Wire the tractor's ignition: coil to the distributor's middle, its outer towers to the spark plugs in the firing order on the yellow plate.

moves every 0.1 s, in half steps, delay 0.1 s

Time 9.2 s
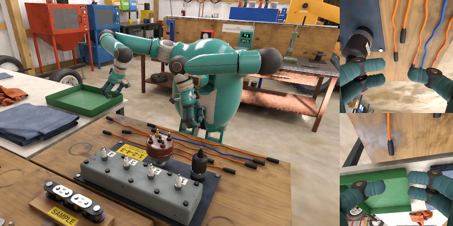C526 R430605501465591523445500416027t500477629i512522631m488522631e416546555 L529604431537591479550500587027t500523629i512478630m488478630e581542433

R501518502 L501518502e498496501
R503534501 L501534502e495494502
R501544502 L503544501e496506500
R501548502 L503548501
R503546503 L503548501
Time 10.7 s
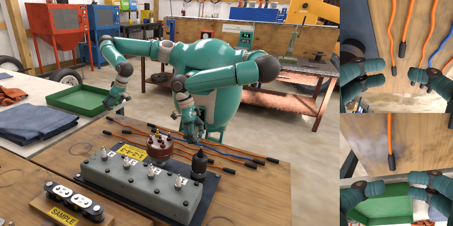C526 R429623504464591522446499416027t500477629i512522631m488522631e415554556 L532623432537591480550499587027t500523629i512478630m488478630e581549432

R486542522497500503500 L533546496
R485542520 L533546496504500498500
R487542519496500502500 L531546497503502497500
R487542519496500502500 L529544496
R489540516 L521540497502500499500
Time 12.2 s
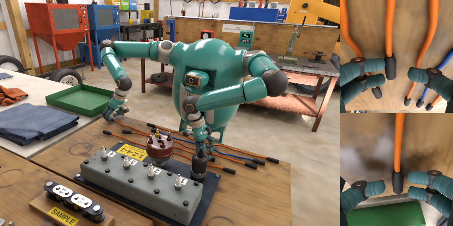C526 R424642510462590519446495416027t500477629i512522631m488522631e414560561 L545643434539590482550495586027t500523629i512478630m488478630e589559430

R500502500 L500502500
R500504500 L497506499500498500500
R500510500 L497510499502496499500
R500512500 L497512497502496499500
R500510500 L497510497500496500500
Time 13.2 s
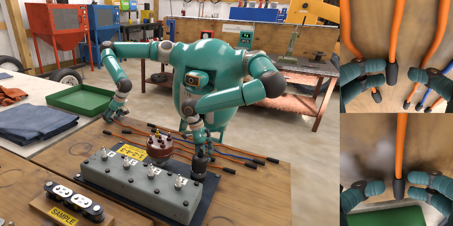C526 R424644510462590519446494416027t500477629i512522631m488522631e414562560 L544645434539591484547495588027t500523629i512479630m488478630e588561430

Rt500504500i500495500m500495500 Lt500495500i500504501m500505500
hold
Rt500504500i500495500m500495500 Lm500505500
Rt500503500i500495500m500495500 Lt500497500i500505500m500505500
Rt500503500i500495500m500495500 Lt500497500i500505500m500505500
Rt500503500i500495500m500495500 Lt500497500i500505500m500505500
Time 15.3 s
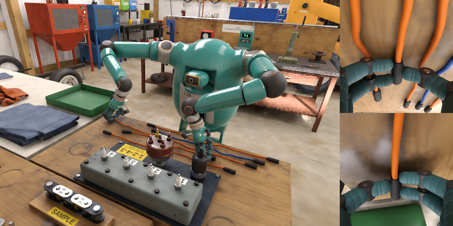C526 R424641510462590519446494416009t500485630i512511630m488512631e414560561 L544643434539591485547494588009t500515631i512488630m488489631e589559430

R500462500 L500460500
R497468499 L498468501
R500480500 L500478500
R500488500 L500488500
hold
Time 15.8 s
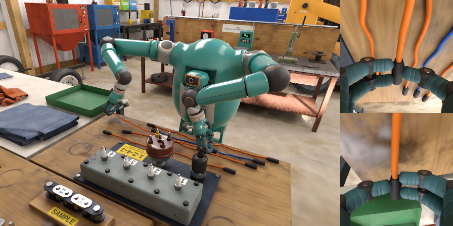C526 R424633510462590519446494416009t500485630i512511630m488512631e414556563 L544634434540590484547494588009t500515631i512488630m488489631e590555430

L500500500
hold
hold
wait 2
R501496493498500495500 L497494499502498504500
R503488483494502492500 L493486499502494510500
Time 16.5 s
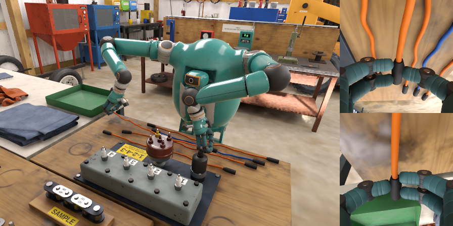C526 R424633510463591518446495416009t500485630i512511630m488512631e414556563 L544633434539591485547494588009t500515631i512488630m488489631e590555430

R507474466490504487500 L488474499504490518500
R511466451485504481500 L485462500507486525500
R514454434477506473500 L479448498511482534500e555472500
R517444425473508468500e504476498 L475440498514478540500e564472502
R518440417472508467500e502478495 L471434500513476544500e568478505
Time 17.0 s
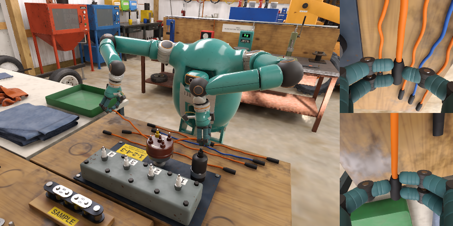C526 R428622495483598504440493420009t500485630i512511631m488512631e415551563 L538622434515599496534498594009t500515631i512488630m488489631e602549430

R519438415471508465500 L471434498512476547500
R519442415471510465500 L471436498513476544500
R518442413471510465500 L471436498513476544500
R520446412469508466500t500518488i500487492m500483490 L468440497510476546500
R521450410467508466500t500520486i500485490m500482488 L466446493508476547500t500478483i500523485m500511496
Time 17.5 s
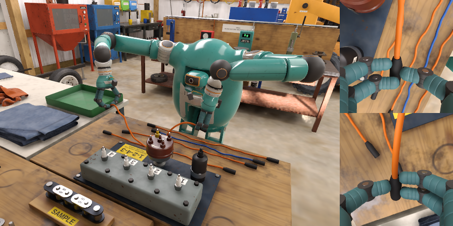C526 R434606471515596477432493427009t500485630i512511631m488512631e415550559 L529605433472596506512498599000t500507626i512488632m488502622e620546432

R522456407467508466500 L463454490503476547500t500485491i500520487
R523462404468508468500t500517488i500487492m500484490 L459462488501474546500t500489494i500509496m500507500
R524468408469508470500t500519486i500485491m500482489 L459468486498476545500t500488492i500510495m500509498
R515480441480506480500t500520485i500484490m500481488 L474482492498486529500t500487491i500512493m500509497
R504494480t500519486i500485490m500482488 L490494498t500486490m500509497
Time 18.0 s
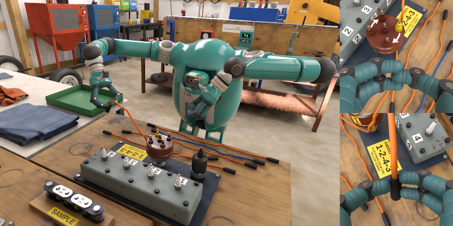C526 R441596447537579452425495434009t500485630i512511631m488512631e415556550 L518595430438578497493498600000t500502625i512500627m488503624e629549435

Rt500518487i500487491m500483489 Lt500486490i500512492
R501502502498500501500t500516489i500488493m500485491 Lt500489493i500510494m500506498
Lt500495497i500505497m500501501
R500500500 Lt500499499i500501499m500497503
L500500500t500502501i500499500m500495504
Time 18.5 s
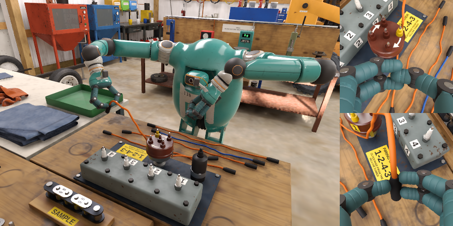C526 R441596447537579451425494434009t500485630i512510631m488512631e415556551 L518594430438578497493498600000t500504627i512497630m488501626e629549435

hold
Lt500503500i500499500m500494503
Lt500504501i500498500m500494503
hold
L502500499t500504502m500493504
L509498500501500497500t500509502i500493501m500488504
L518496501501500493500t500516502i500486501m500482503
L527496501501500487500t500517501i500483501m500482501
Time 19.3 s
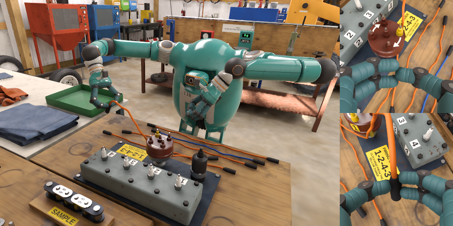C526 R441596447537579451425494434009t500485630i512510631m488512631e415556551 L520594430440580497493498600008t500514629i512490630m488488630e630548435

L534500502501500478500t500511500
L539508504501500469500m500494500
L537516505503500462500t500501500i500498500
L533530505502500455500
L527542506503502453500t500499500m500501500
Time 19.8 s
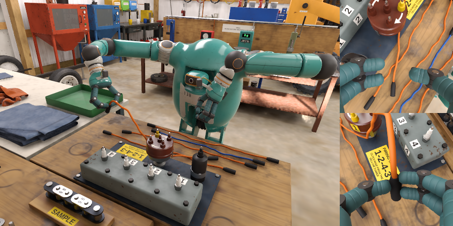C526 R441596447537579451425494434009t500485630i512510631m488512631e415556551 L530598431466594499492499600030t500525629i512478631m488476630e625544434

L522552505502502451500
L519560507502500451500
L517568508502500451500t500499500e415508486
L512572508502500451500m500501500
L510572507503500453500
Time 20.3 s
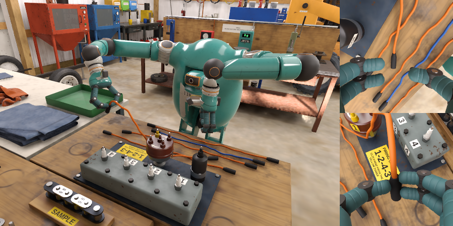C526 R441596447537579451425494434009t500485630i512510631m488512631e415557551 L536615433512599501493499600028t500523629i512478631m488478630e604546430

L509568505503500457500
L508558503502502464500
L506546504501502473500
L503530503499500483500
L501518502500500491500
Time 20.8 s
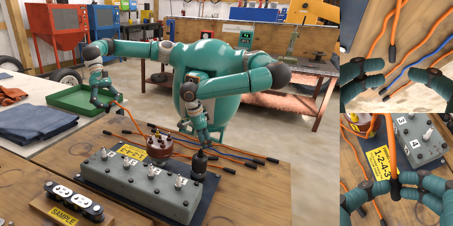C526 R441596447537579451425494434009t500485630i512510631m488512631e415556551 L539628434540592503494500600028t500523629i512478631m488478630e587554430

L500508500500500496500
hold
hold
L504506500501500502500
L509514500503500501500
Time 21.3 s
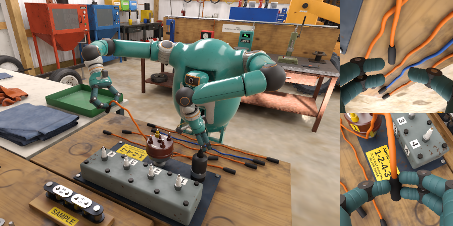C526 R441596447537579451425494434009t500485630i512510631m488512631e415556551 L539630434542591503493500600028t500523629i512478631m488478630e586555430

L519528498504500500500
L525536497504500500500
L525540497505500502500
L523540498
L516534502503502501500
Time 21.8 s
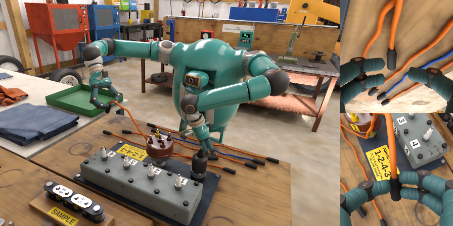C526 R441596447537579451425494434009t500485630i512510631m488512631e415556551 L545638434541591506493496600028t500523629i512478631m488478630e591560429

L510526502
L503522501
L501518502
L499512503
L499508503
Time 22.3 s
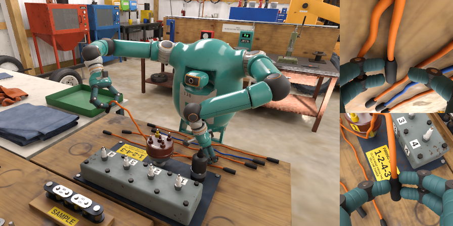C526 R441596447537579451425494434009t500485630i512510631m488512631e415556551 L546644434541591507494495600028t500523629i512478631m488478630e592563429

Rt500516490i500488492 Li500501500
L501506502502500499500
hold
hold
L501504502t500496500i500504501m500504500
Lt500495500m500505500
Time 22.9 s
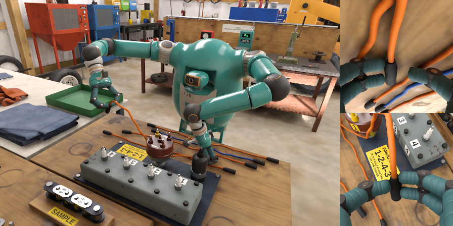C526 R441596447537579451425494434009t500485630i512510631m488512631e415557551 L546645434541591506494496600028t500523629i512478630m488478630e592563429

Lm500505500
Lt500497500i500505500m500505500
Lt500498500m500505500
Lt500497500m500505500
Lt500497500i500505500m500505500
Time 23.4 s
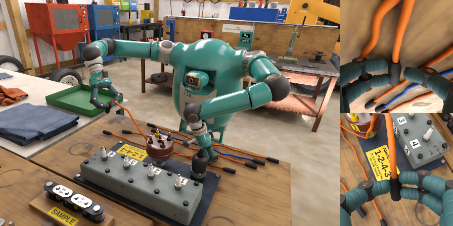C526 R441596447537579451425494434009t500485630i512510631m488512631e415556551 L546645434541591506494496600017t500517629i512480630m488486630e592563429

Lt500497500m500505500
Lt500502500m500500499
Li500505500m500500499
hold
Li500505500
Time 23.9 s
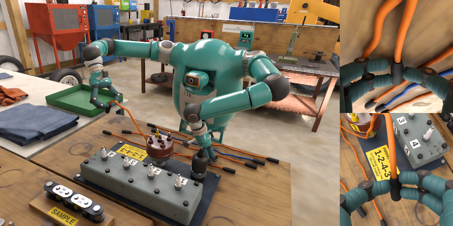C526 R441596447537579451425494434009t500485630i512510631m488512631e415556551 L546645434541591506494496600015t500518630i512482631m488488630e592563429

Li500505500
Lt500495498i500503499m500503499
Lt500487493i500510495m500509495
Lt500480487i500516491m500515491
Lt500480486i500517491m500518489
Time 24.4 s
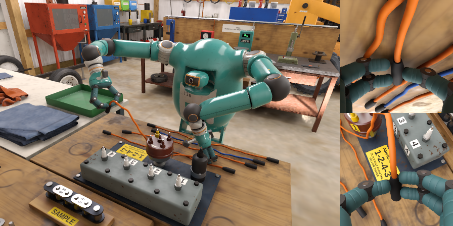C526 R441596447537579451425494434009t500485630i512510631m488512631e415556551 L546645434541591506494496600011t500515629i512486629m488487631e592563429

L501500502m500519488
L501492502t500479485i500516491m500520488
L501478502
L498466501i500515492m500519489
L498462501t500482487i500512493m500516491
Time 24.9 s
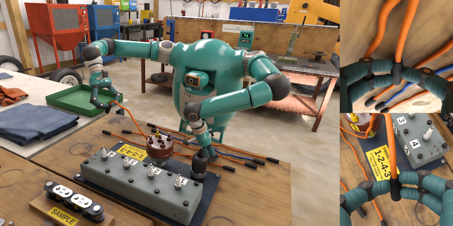C526 R441596447537579451425494434009t500485630i512510631m488512631e415556551 L546640435541591507494495600010t500515630i512487629m488488631e592561429

L500464500t500483488i500511494m500515492
L500472500
L500482500
hold
hold
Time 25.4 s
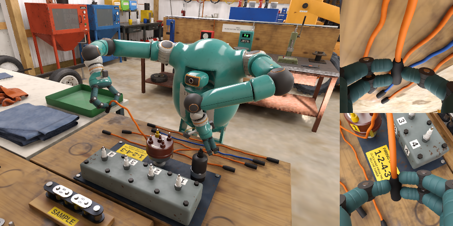C526 R441596447537579451425494434009t500485630i512510631m488512631e415556551 L546634435542591507494495600010t500515630i512487630m488488631e593558429

hold
R501502506 L502494499500500504500e509488500
R503502516 L503486501499498512500
R503502531 L503472503498496521500
R504504544 L506462504499494531500
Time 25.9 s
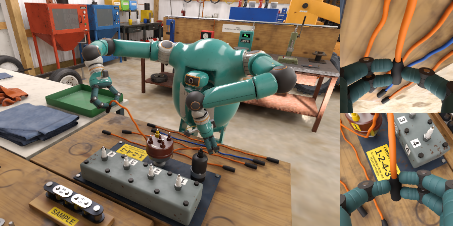C526 R441596450537579451425494434009t500485630i512510631m488512631e415556554 L546632435536593507494495600010t500515630i512487630m488488631e598554429

R506504557 L510448502496492541500i500512493m500516491
R506504563 L510438502495492548500
R507502554498500496500 L503436501493492553500t500481486i500514492m500518490
R508500533495502494500 L494436501493490553500t500479484i500515491m500519489
R508496503491502491500 L481440497493490553500t500478483i500516490m500520488
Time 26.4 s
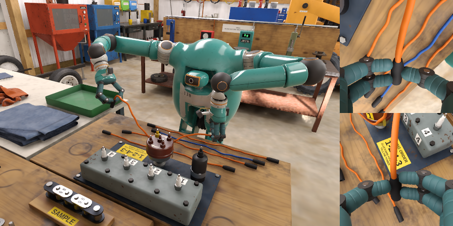C526 R442596464538577449424494435009t500485630i512510631m488512631e415552569 L546615435489599502487496599010t500515631i512488630m488488631e627547434

R506492475487502486500 L471442493491490554500
R507488447484504483500 L458444490489488553500
R508486426483506481500 L449446488489488553500t500480484i500515491m500518489e541494523
R512486414481506482500t500517489i500487490 L442450489489490553500i500514491
R515486410479506483500t500518487i500485489m500483489 L440452488488488551500t500482487i500512493m500516491
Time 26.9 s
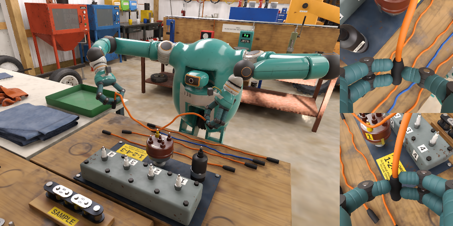C526 R445593452546565439421497438009t500485630i512510631m488512631e414559561 L535601433447585491479498598010t500515631i512488630m488488631e641545441

R517488405481506482500t500520485i500484488m500481488 L434456486487488550500t500483488i500511493m500515492
R520488399482506484500t500521484i500483487m500480487e510534425 L426462483486490546500
R525492395484506488500 L420470479487492539500
R531494392486506489500 L416476474489494534500
R538504393490504492500 L414486470493494527500t500482487i500512492m500516491
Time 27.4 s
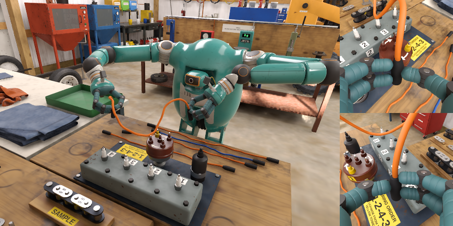C526 R452589421551545427418500443009t500485630i512510630m488512631e418569539 L512589427418552476471499596010t500515631i512488630m488488631e634555436

R542510398491502495500 L414496469494494520500t500480485i500514491m500517489
R544512403492502497500 L414506470493496514500t500479483i500515490m500519488
R544516412495502498500 L418512473495498509500t500478482i500516490m500520487
R541518429497502499500 L430514476496498506500e435528487
R535514445 L445512481
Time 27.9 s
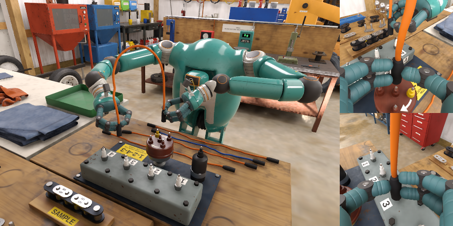C526 R462593398552540424418500443009t500485630i512510630m488512631e430575516 L491590420413541472468499595010t500515631i512488630m488488631e615567430

R525510463t500520486i500484489m500481488 L464510488t500479484i500515491m500519488
R516508477t500517489i500487491m500484490 L477508493t500482487i500512493m500516491
R507504490t500515490i500488492m500485491 L489504496499500503500t500483488i500511494m500515491
L496500500
L501500502500500500500
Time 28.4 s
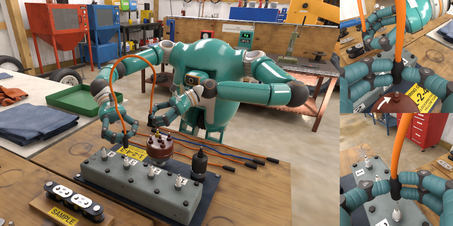C526 R467595391551540424417500444009t500485630i512510630m488512631e435576511 L484592417413539471468499595010t500515631i512488630m488488631e609569430

hold
hold
hold
hold
R499504503 L500506500
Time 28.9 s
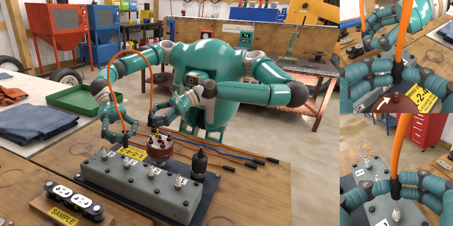C526 R467595391551540424417500444009t500485630i512510630m488512631e435576511 L484592417413539471468499595010t500515631i512488630m488488631e610569430

R500510504 L501514502501500497500
R498520505501502502500 L502526504
R497526508 L502532505501500497500
R496528506503500501500 L502534505501500497500
R498526505 L502530504
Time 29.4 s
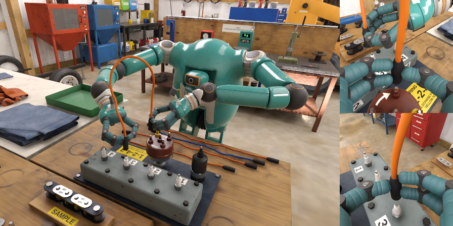C526 R467600392550540424417499445009t500485630i512510630m488512631e434578512 L484598418414541471468499595010t500515631i512488630m488488631e610573430

R501522502 L501526502499500498500
R500522500 L500524500
R500522500 L500522500
R500522500 L500522500
R502522499 L500522500
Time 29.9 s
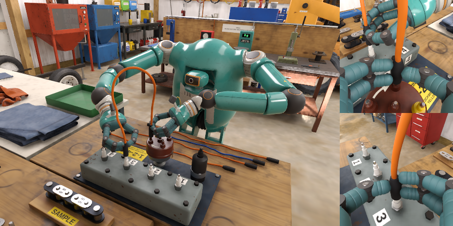C526 R467606393551541424417500445009t500485630i512510630m488512631e435582512 L484605419414542471468500595010t500515631i512488630m488488631e609578431

R502522499 L499522498
R500524500t500517489i500487491m500484490 L499524498t500481486i500513492m500517489
R500528500503500501500t500518487i500486490m500483489 L499526498t500479484i500514491m500518488
R502530499t500520486i500484489m500481488 L499528498t500478482i500516490m500520487
R501532497t500521485i500483488m500480487 L499530498
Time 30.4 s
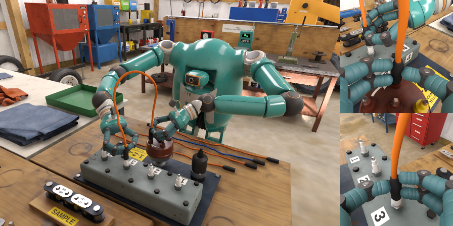C526 R467608393550540423417499445009t500485630i512510630m488512631e436584512 L484608419414541471468500595010t500515631i512488630m488488631e609581432

R501536497t500521484i500484489m500480488 L498530496
R501538497 L498534496m500520488
R500532500
R500534500 L501528497m500514494
hold
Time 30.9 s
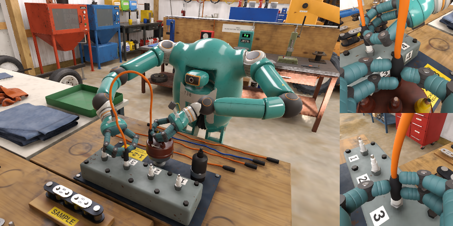C526 R467610392550540423416499445009t500485630i512510630m488512631e437585512 L484609419413541472470501595005t500514630i512486629m488498625e609581432

hold
hold
hold
hold
hold
